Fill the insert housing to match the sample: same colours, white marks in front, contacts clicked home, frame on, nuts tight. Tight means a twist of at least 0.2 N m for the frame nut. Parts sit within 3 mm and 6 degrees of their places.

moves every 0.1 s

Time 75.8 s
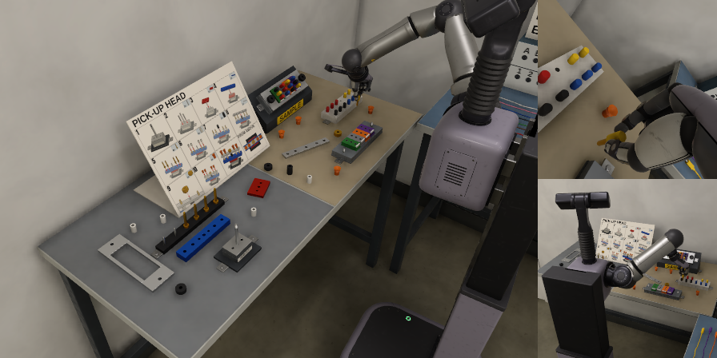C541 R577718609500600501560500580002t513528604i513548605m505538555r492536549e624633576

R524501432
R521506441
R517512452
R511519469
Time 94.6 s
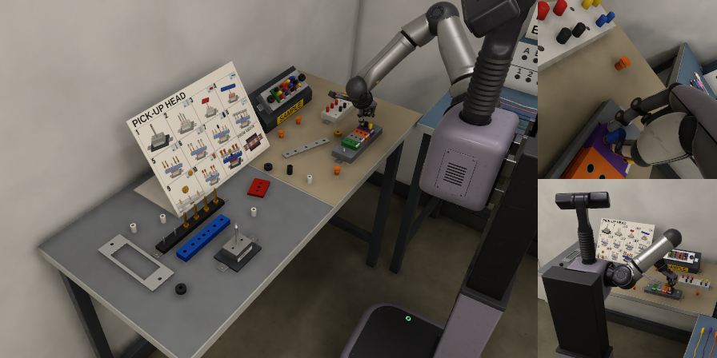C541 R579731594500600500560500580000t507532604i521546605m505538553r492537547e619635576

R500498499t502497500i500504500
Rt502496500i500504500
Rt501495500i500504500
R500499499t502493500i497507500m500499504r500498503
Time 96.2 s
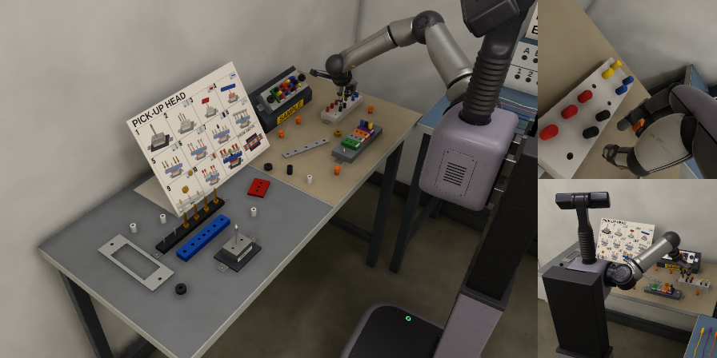C541 R565727621500600499560500580009t512524604i513555606m505536562r492534555e611642577

R495523510
R498525504
R499521501
R500514500
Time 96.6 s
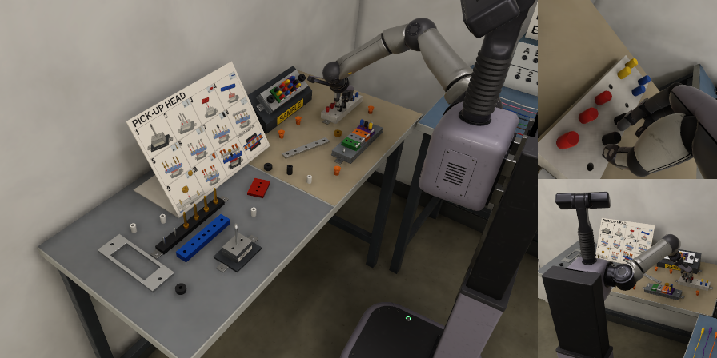C541 R564735623500600500560500580009t512524604i513555606m505536562r492534555e607647578

hold
hold
hold
hold
Rt501500500i499501500
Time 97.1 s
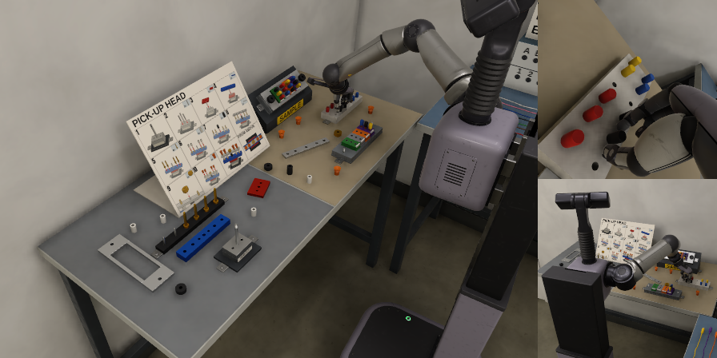C541 R564736623500600500560500580009t512524604i513554605m505536562r492534555e607648578

Ri499502500
hold
hold
R501499499i499503500
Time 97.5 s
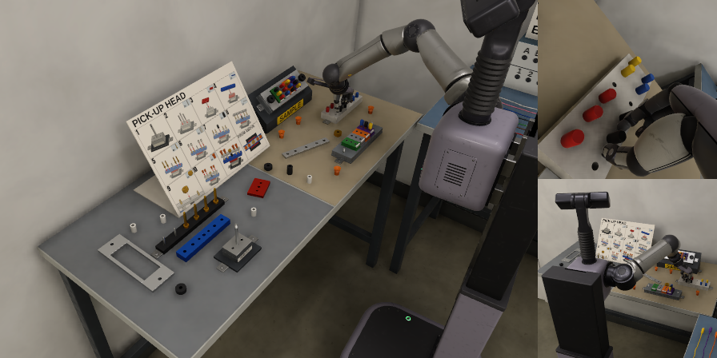C541 R564736623500600500560500580009t513524604i513554605m505536562r492534555e607648578

Rt500503500i500498500
Rt500504500i500497500
hold
Rt500504500i501496500
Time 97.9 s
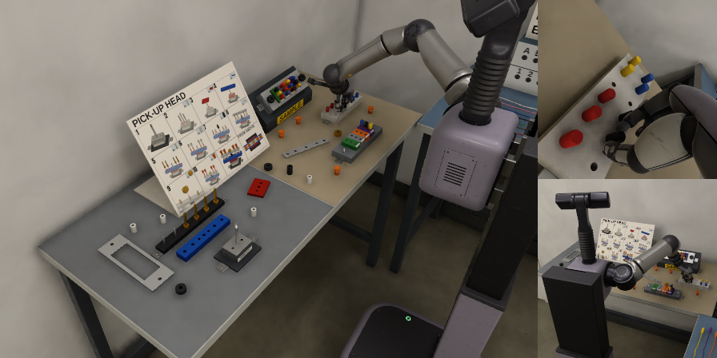C541 R564736623500600500560500580004t513527604i513551605m505536562r492534555e607648578

Rt500504500i501496500
Rt500502500
Rt500502499
Rt501506498i501494498m500500498r500500498
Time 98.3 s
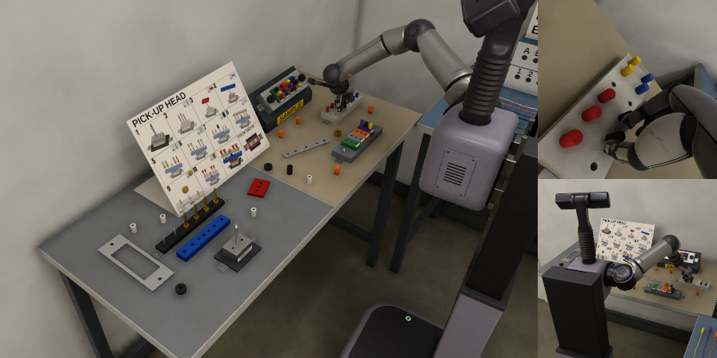C541 R564736623500600500560500580002t513528605i514550606m505536562r492534555e607648578

R500497499m500500497
R500484499t501508498i501493497r500500497
R501468498m500500497
R502455494i500494498m500500497r500500498
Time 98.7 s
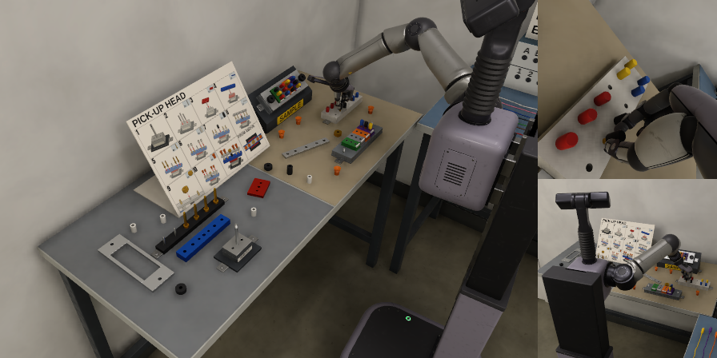C541 R564732623500600500560500580001t513529604i514549605m505536559r492534552e608646578

R505450486r500500498
R511460469
R518474453t500506498i501493498m500500498r500500498
R523487440
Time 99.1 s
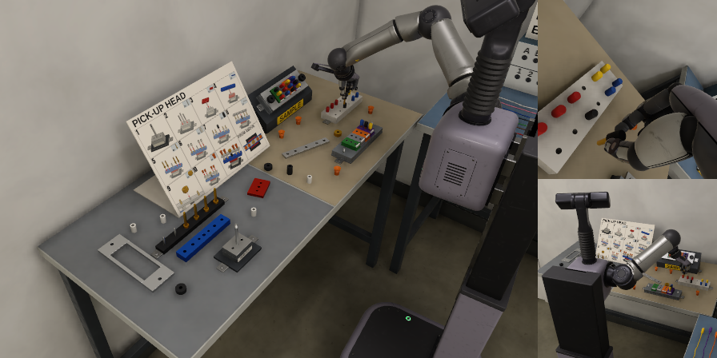C541 R567719616499600500560500580001t513529604i513549605m505537556r492534550e615637576

R526494434
R526497431m500501498r500501499
R526500432
R523505440
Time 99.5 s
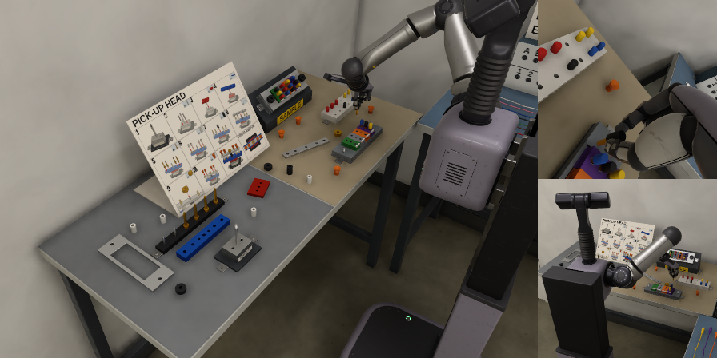C541 R575718595499600501560500580002t513529604i513549605m506537554r492535549e623630574

R519511452
R512519469
R506524483
R502520492
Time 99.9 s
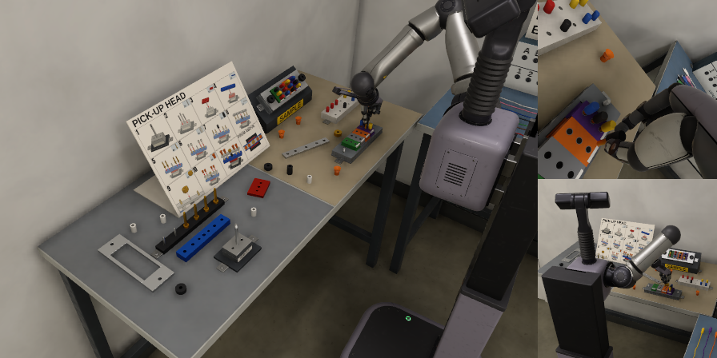C541 R580723583500600501560500580002t513529604i513549605m506538554r492535549e622630573

hold
hold
hold
hold
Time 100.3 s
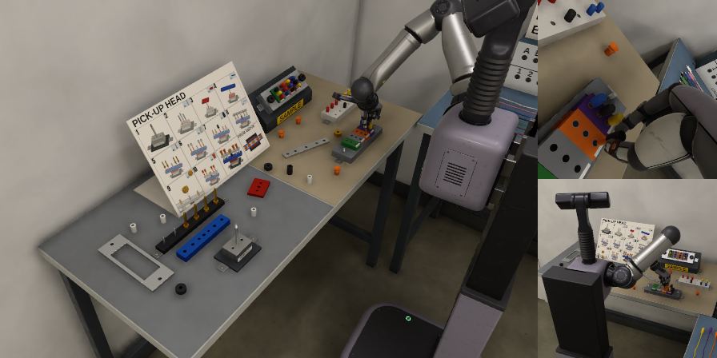C541 R581726582500600500560500580002t513529604i513549605m506538554r492535549e620631574

hold
R500501500
R501503501
R501506501
R500509500
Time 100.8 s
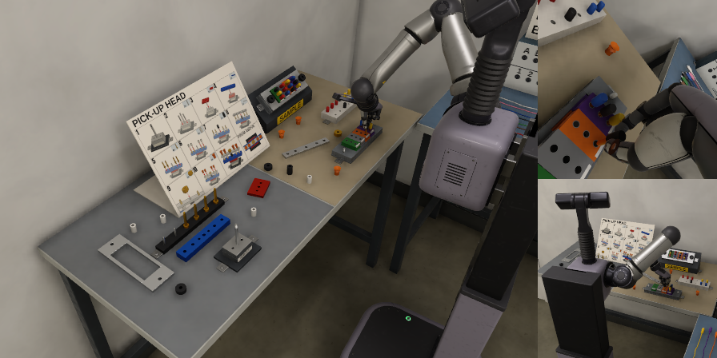C541 R581727583500600500560500580002t513529604i513549605m506538554r492535549e620631574

hold
R500504499
R500501499
hold
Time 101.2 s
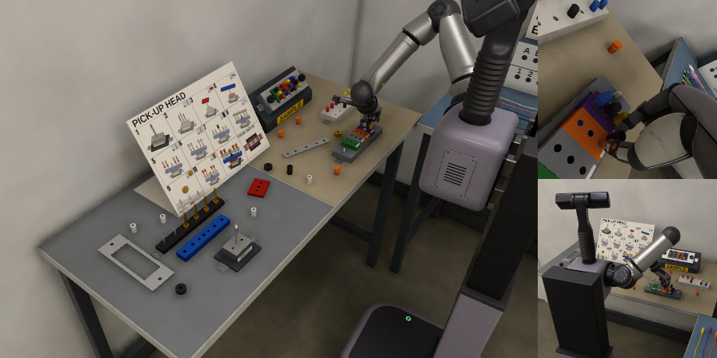C541 R581729583500600500560500580002t513529604i513549605m506538554r492535549e619632574

hold
hold
R499502498t501509498i501492498r500501500
R499504498t502513496i502487495
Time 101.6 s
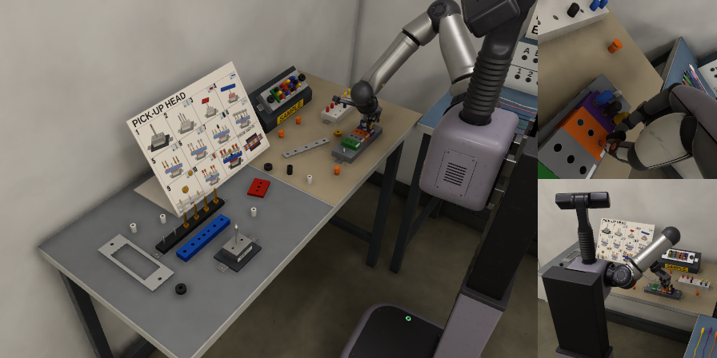C541 R581729583500600500560500580001t513529604i513549605m506538554r492535549e618632574

R499506498t502515495i503485494r500501499
R499508498t502515495i503484494
Rm500500499
hold
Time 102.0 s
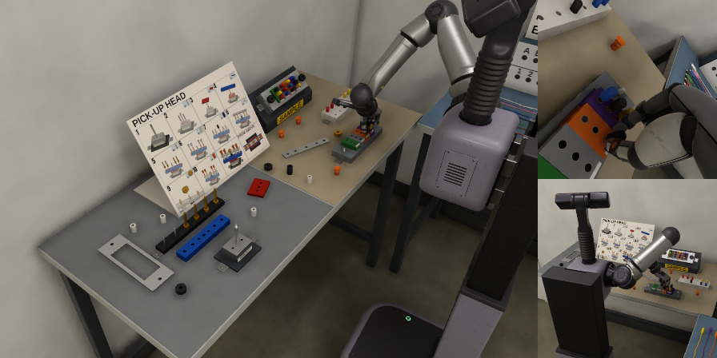C541 R581731583500600500560500580001t513530604i514548605m506538553r492536548e617633574

Rr500500499
Rt501511496i501488495
R500500499t500504499i500496499r499500500
Rt500499500i500501500r500500501
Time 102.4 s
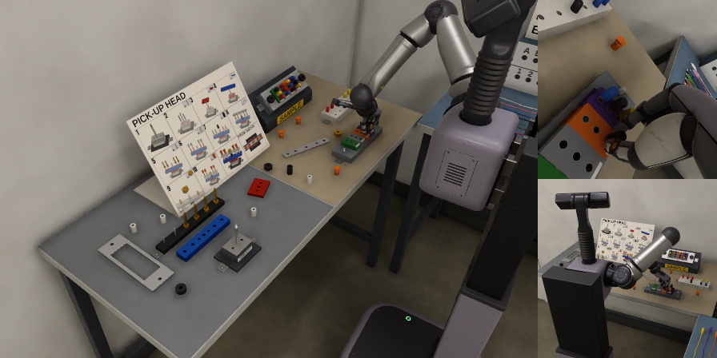C541 R581731583500600500560500580002t513529604i514549606m506538553r491536547e617633574

Rt500498500i500502500
Rt500497500i500503500
R500499499t500496500i500504500
hold
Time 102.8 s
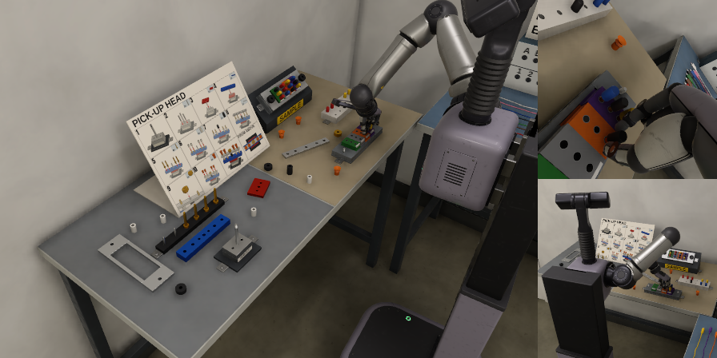C541 R581731583500600500560500580007t512525604i514553606m506538553r492536548e617634574

Rm500499504r500499503
Ri499502500m500499506r500499504
R500493503i499501500r500499504
R499481511
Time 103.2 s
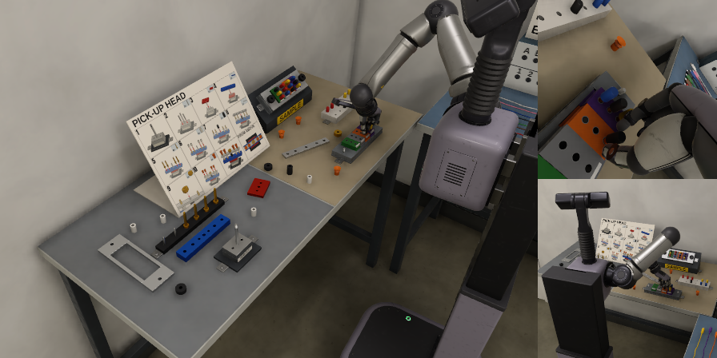C541 R581731583500600500560500580009t512524604i513555606m506536558r492535551e617633574

R499476526m500500502
R498481544r500499502
R498490558m500500502r500499502
R498497568m500500502r500499502
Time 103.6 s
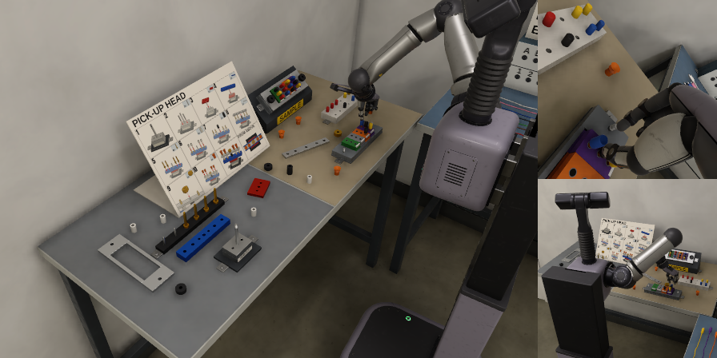C541 R580725597500600500560500580009t512524604i513555606m506536560r492534554e623632575

R498499571
R498499572m500500502r500500501
R498499572
R498499572
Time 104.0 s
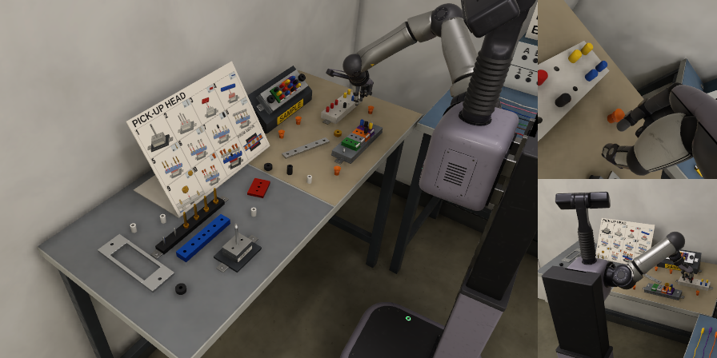C541 R579725617500600499560501580009t512524604i513555606m506536562r492534555e623637578

R498501567
R498504559
R499511544
R499518527
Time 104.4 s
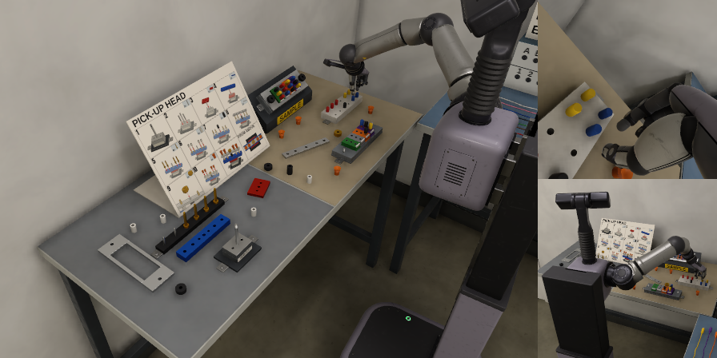C541 R578726637500600499560501580009t512524604i513555606m506536562r492534555e619645580

R499524513
R499526505
R499522501
hold
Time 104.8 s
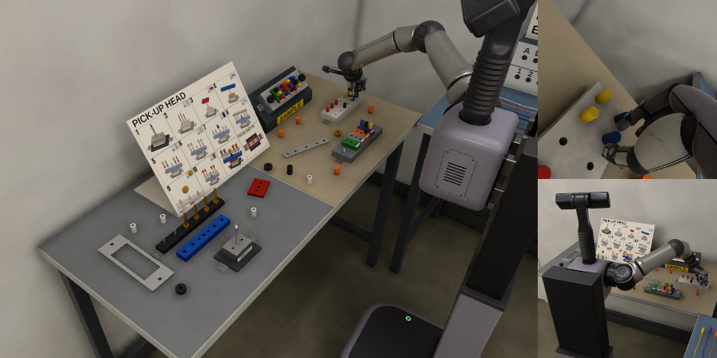C541 R578735641500600500560500580009t512524604i513555606m506536562r492534555e615651581

R500506499
hold
Ri499501500
hold
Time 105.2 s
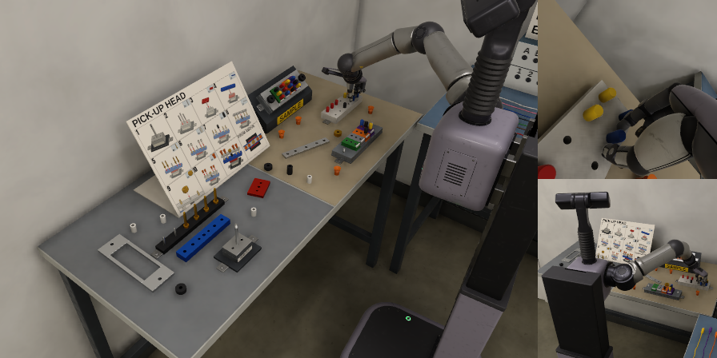C541 R578736641500600500560500580008t512524604i513554605m506536562r492534555e614652582

Ri499502500
hold
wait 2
Ri499503500
R501499500499500500500t500504500i500497500
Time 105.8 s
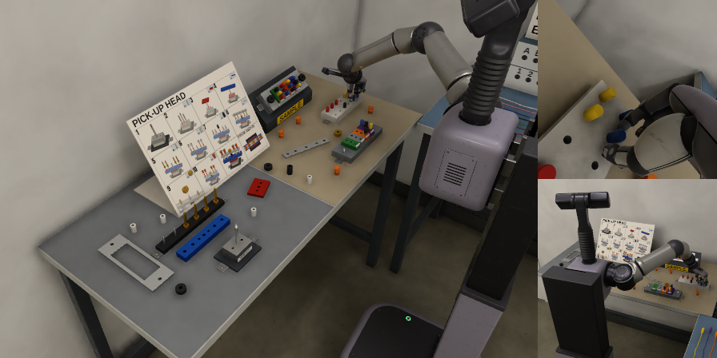C541 R578736641500600500560500580008t512524604i513554605m506536562r492534555e614652582

Rt500505500i500496500
Rt500505500
R500499499t500505500i500496500
Rt500499500i500495500
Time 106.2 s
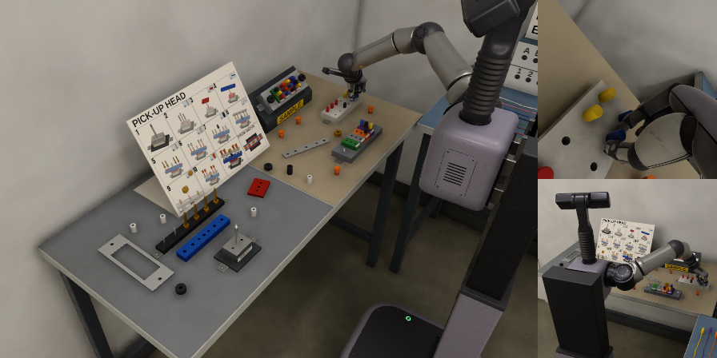C541 R578736641500600499560501580003t512528605i513550605m506536562r492534555e614652582

Rt500502499i500498499
Rt501507498i501495498m500500498r500500499
Rt501510497i501495498m500500497r500500497
R500496499
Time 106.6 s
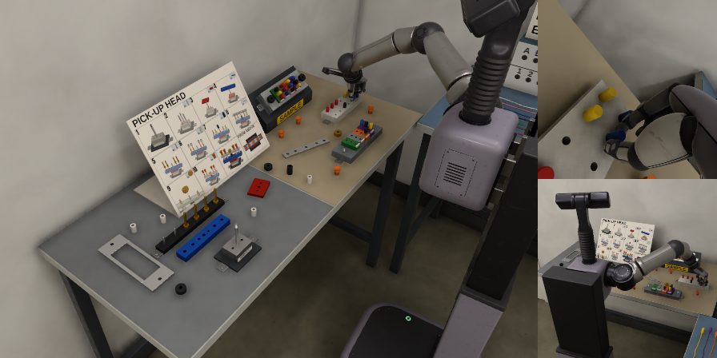C541 R578736641500600499560501580001t513529604i513549605m506536561r492534554e614652582

R500483499t501507498i501494498m500500497
R500468498i501493498m500500497r500500498
R500455493r500500498
R500450485m500500497r500500498
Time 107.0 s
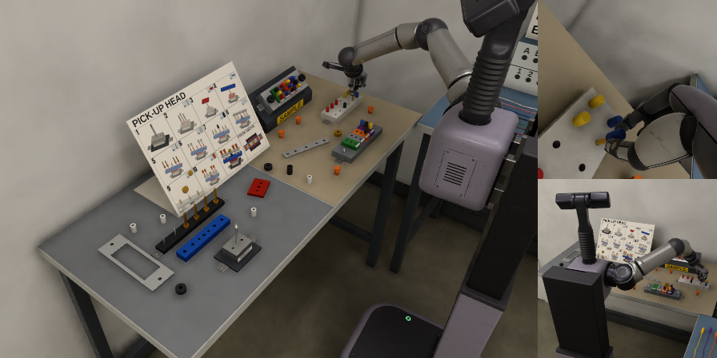C541 R578729641500600499560501580001t513529604i513550605m506537557r492534551e617648581

R500460467
R499473448m500500498r500501498
R499487434
R498494428
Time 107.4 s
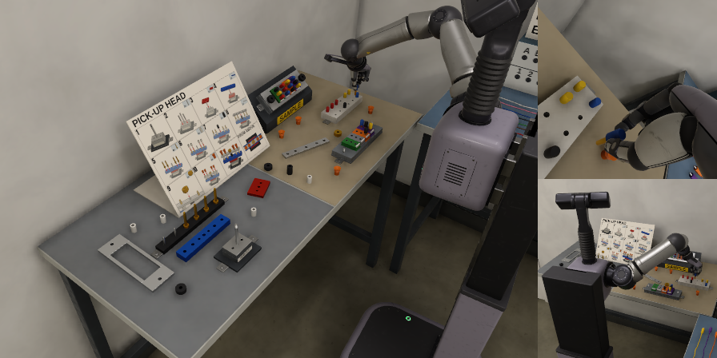C541 R578719631499600499560501580001t513529604i513550605m506537555r492534549e623638578

R498498426
R499499425
R499499425500500500500
R499500426
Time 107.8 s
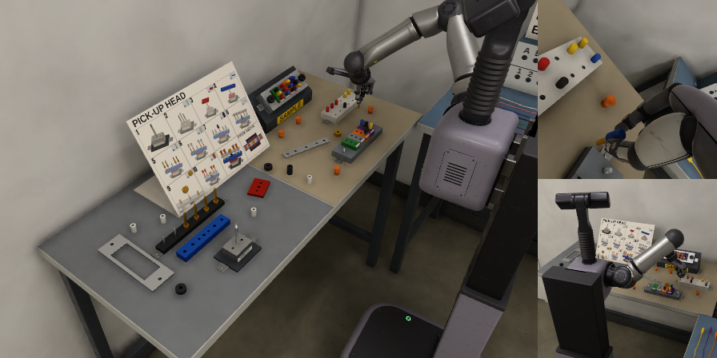C541 R577718605499600500560500580001t513529604i513549605m506537555r492535549e625632575

R499505435
R499511447
R499520465
R500524481
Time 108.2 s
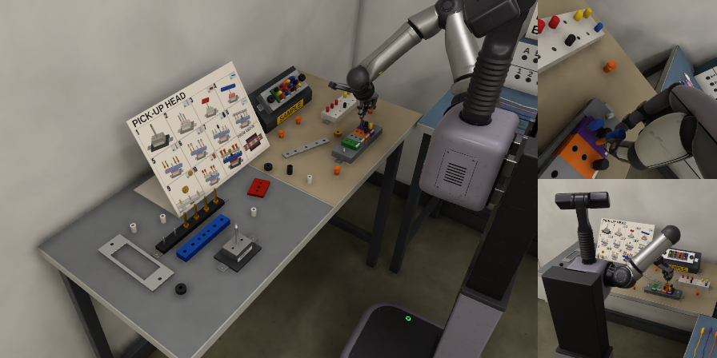C541 R577721587499600500560500580001t513529604i513549605m506537555r492535549e621629573

R500520491
hold
hold
hold
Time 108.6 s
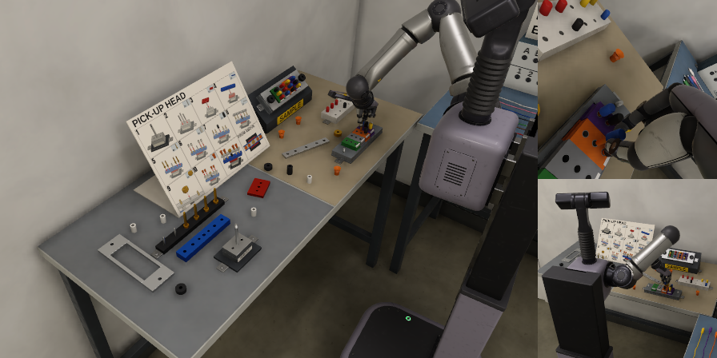C541 R577726585500600500560500580001t513529604i513550605m506537555r492535549e618631573

hold
hold
R501501500
R502504501
R502507500
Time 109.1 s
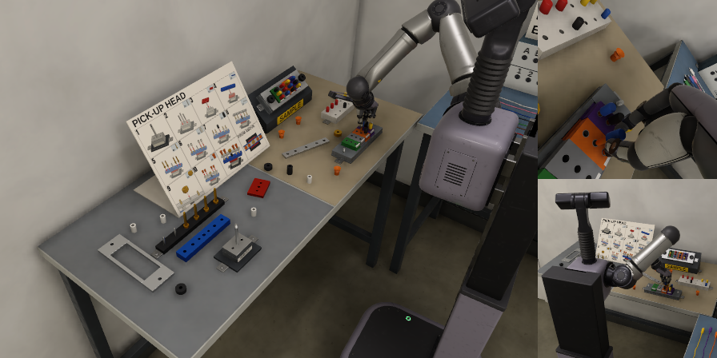C541 R578727585499600500560501580001t513529604i513550605m506537555r492535549e618632574

R501509500
R500507499
R500504499
hold
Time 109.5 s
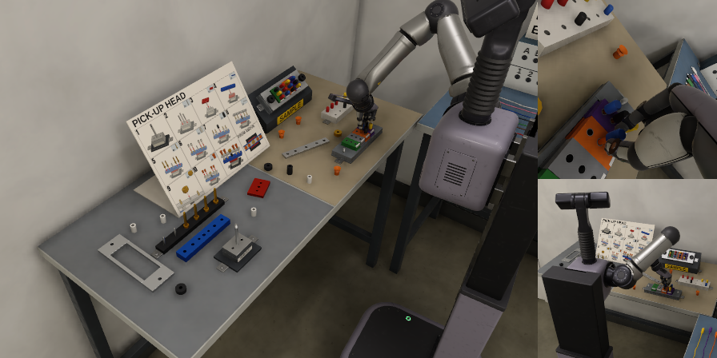C541 R578729585499600500560501580001t513529604i513550605m506537555r492535549e617633574

R500500499
hold
hold
R499501498t501510497i502489496m500501499r500501500
R499504497t501514495i502485494r500501499
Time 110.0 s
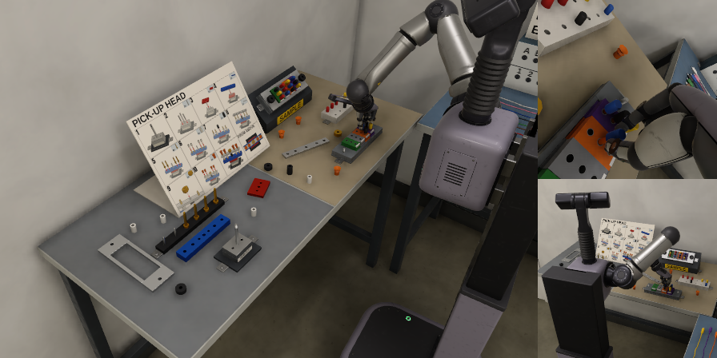C541 R578729585499600500560501580001t513529604i513549605m506537555r492535549e617633574

R499506497m500501498
R499508498t502515495i503485494
hold
Rr499501499
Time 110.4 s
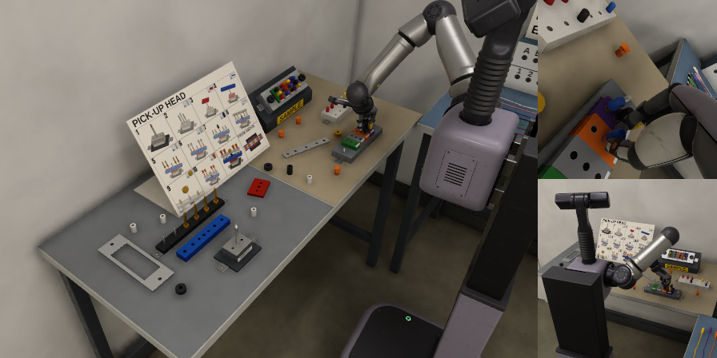C541 R578731585500600500560500580001t513530604i514549605m506538553r492536548e615634574

hold
Rt501511497i501489496
Rt500504499i500496499r501499500
R499500499t500499500i500501500r501499501
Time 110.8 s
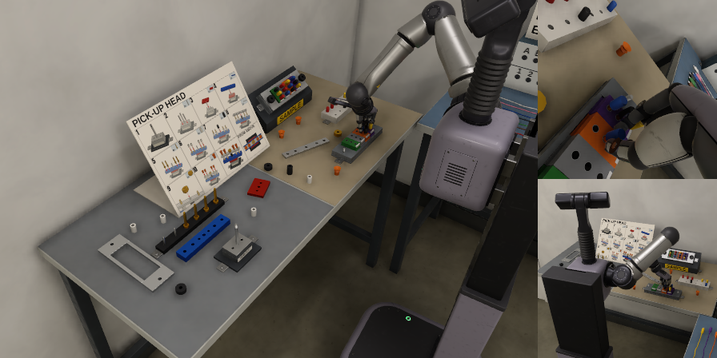C541 R578731585499600500560500580001t512529604i514549605m506538553r491537547e615634574

Rt500498500i500502500
Rt500497500i500503500
R500499499t500497500i500503500
hold
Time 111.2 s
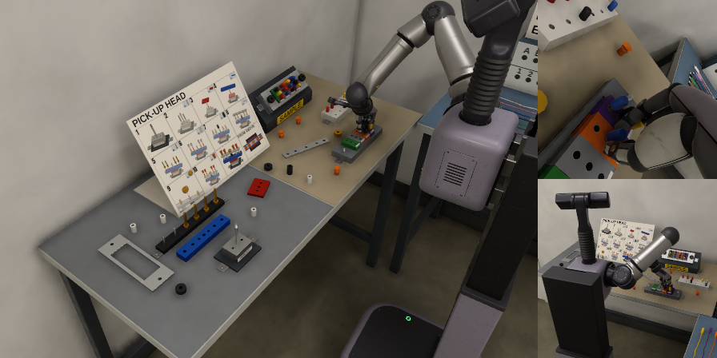C541 R578732585499600500560501580006t512526604i514552605m506538553r492536548e615634574

Rt500498500i499502500m500499503r500499503
Rm500500505r500499504
R499492503m500500505r500499504
R498481511m500500502
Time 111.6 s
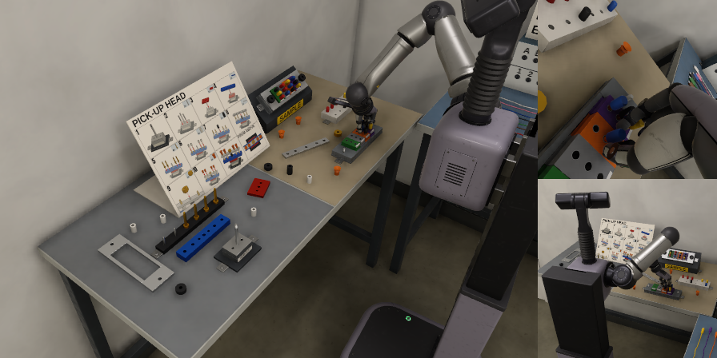C541 R578731585499600500560501580008t512525604i513554605m506537556r492535551e615634574

R497476527t501499500m499500502r500499502
R496481546r500499502
R495490561i499501500m500500502r500500502
R494496570m500500502r500500502
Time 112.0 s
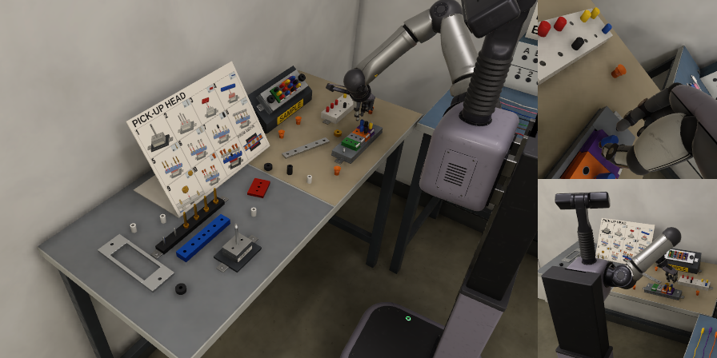C541 R576725597499600499560501580009t513524604i513555605m505537559r492534554e620633575

R493499573
R493499574m500500502
R494499574
R494499575
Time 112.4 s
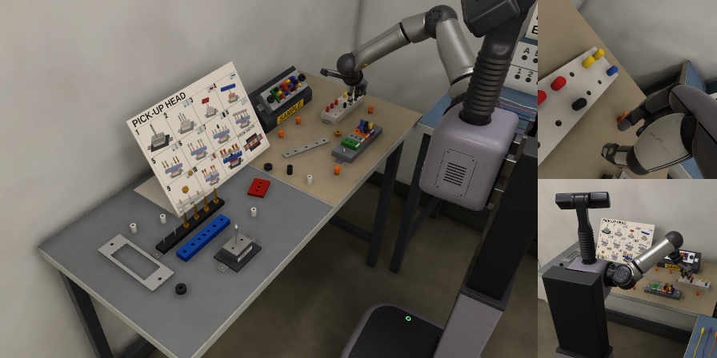C541 R574725617500600499560501580010t513524604i512555605m505537561r492534555e618639578

R494501571m500500501
R494504563
R495510548
R497517531
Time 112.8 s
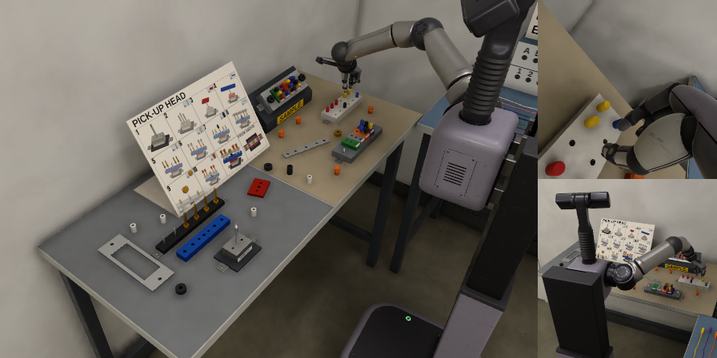C541 R572726642500600499560501580009t513524604i512555605m505537562r492534555e612649580

R498524515
R499527506
R499523501
R500515499501500500500
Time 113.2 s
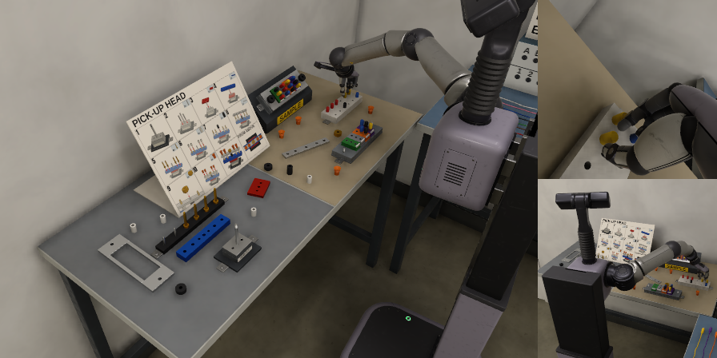C541 R571734646500600499560501580009t513524604i512555605m505537562r492534555e608657581

hold
hold
hold
hold
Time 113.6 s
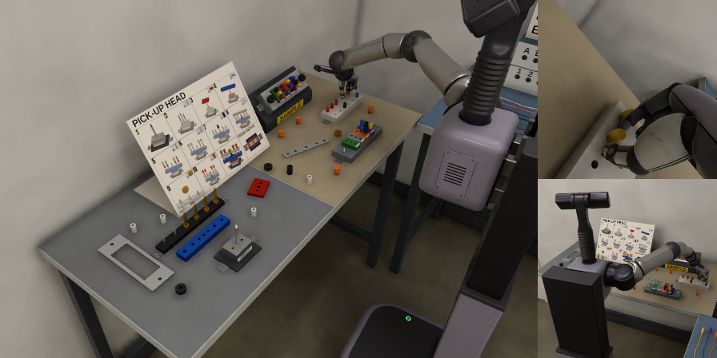C541 R571736646500600500560500580009t513524604i513554605m505537562r492534555e607658581

Ri500501500
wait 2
R500499500i500502500
R501499501t500504500i500498500
Rt500505500i500497500
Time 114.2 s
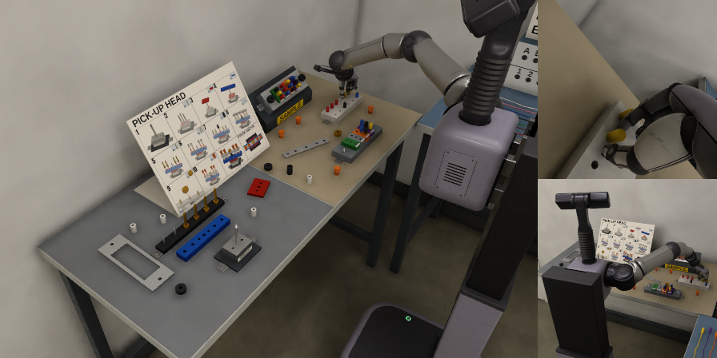C541 R571736646500600500560500580008t513524604i513553605m505537562r492534555e607658581

hold
Rt499505500i500497501
Rt499500500i500497501
Ri501495500
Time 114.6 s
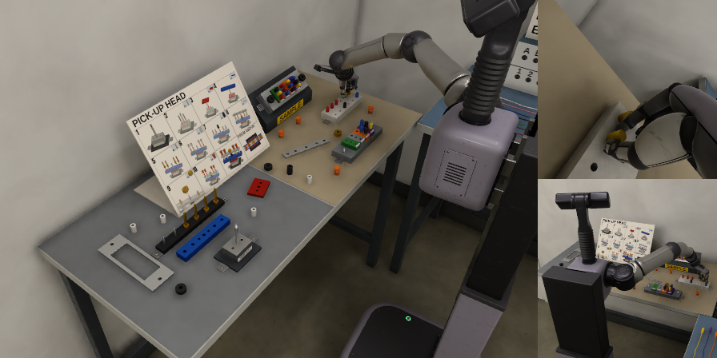C541 R571736646500600500560500580003t512528605i513550606m505537562r492534555e607658581

R500499499t501504499i501496499
Rt501510497i501493497m500500498r500500499
R500496499t501511497m500500497r500500497
R500483498
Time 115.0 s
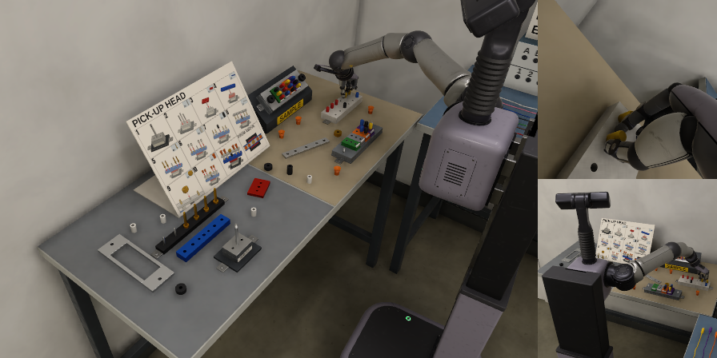C541 R571736646500600500560500580001t513529604i513549605m505537561r492534554e607658581

R500467498i501493498m500500497
R500453492t501508498i501492498r500500498
R501449483t501507498i501493498m500500497r500500498
R502460464t501505499i501495498
